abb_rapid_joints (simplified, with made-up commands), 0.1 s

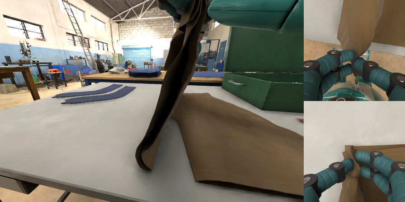R joints 98 46 -46 73 62 -79 143, 729 -136 126, 47 16 -87, -13 -96 -25, 1, tips 0 -8 142, 12 9 144, -12 10 144. L joints 131 36 -63 114 -68 99 17, 324 -37 229, 1 1 -100, -6 -100 -1, 0, tips 0 7 142, 12 -7 144, -12 -7 144. Torso joints 368. Base. Head 0 20. Camera 186 0 171, 94 0 -34, 0 -100 0
T_ROB_R: MoveAbsJ [97.8,46.2,-45.8,73.0,61.8,-78.5,143.4], v10, fine, tool0;
T_ROB_R: g_MoveTo 0.6;
T_ROB_R: Set_thumb [0.0,-8.4,142.2];
T_ROB_R: Set_index [11.5,9.0,143.7];
T_ROB_R: Set_middle [-11.5,9.7,144.1];
T_ROB_L: MoveAbsJ [131.3,36.0,-62.9,113.8,-68.5,98.6,16.6], v10, fine, tool0;
T_ROB_L: g_MoveTo 0.0;
T_ROB_L: Set_thumb [0.0,6.6,142.0];
T_ROB_L: Set_index [11.5,-7.2,144.3];
T_ROB_L: Set_middle [-11.5,-7.3,144.3];
Set_torso [368.1];
Set_base [0.0,0.0,0.0];
Set_head [0.0,20.0];

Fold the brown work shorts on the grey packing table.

T_ROB_R: MoveAbsJ [98.1,45.5,-46.0,72.5,61.3,-78.7,144.2], v30, fine, tool0;
T_ROB_R: g_MoveTo 0.0;
T_ROB_R: Set_thumb [0.0,13.0,129.6];
T_ROB_R: Set_index [11.5,-7.3,135.9];
T_ROB_R: Set_middle [-11.5,-7.1,136.7];
T_ROB_L: MoveAbsJ [131.1,37.0,-62.5,114.5,-68.2,98.8,16.2], v40, fine, tool0;
T_ROB_L: Set_thumb [0.0,-14.2,129.6];
T_ROB_L: Set_index [11.5,10.5,135.3];
T_ROB_L: Set_middle [-11.5,8.9,136.0];
Set_base [-0.9,-5.9,0.2];
Set_head [0.1,20.0];
